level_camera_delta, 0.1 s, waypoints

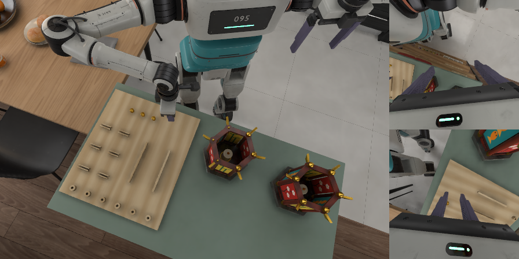R -49 813 350, 1 100 0, -4 0 -100, 38. L 422 589 504, 0 100 0, 99 0 16, 128. Base. Camera 1772, 5 94 33, 100 -5 0

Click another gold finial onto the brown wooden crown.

R459521512500505501503 L499501500500500500500 B500500500
